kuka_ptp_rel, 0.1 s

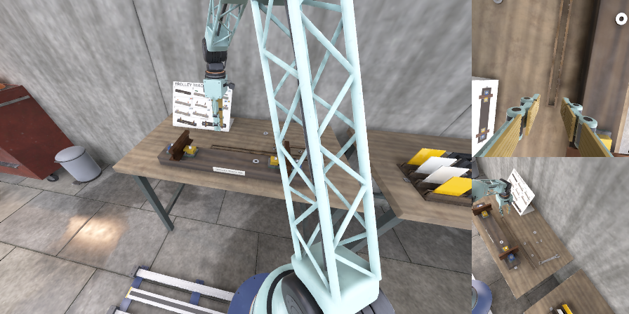R joints 0 31 94 1 56 -60, 811 12 158, -1 2 -100, -86 51 1, 46. Torso joints 10. Base. Head -20 42. Camera 59 182 597, 70 -25 -66, -34 -94 0

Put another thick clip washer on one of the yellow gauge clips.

PTP_REL {A1 1.93, A2 0.71, A3 -0.23, A4 -0.04, A5 -0.48, A6 -1.90}
GRIP(46.4)
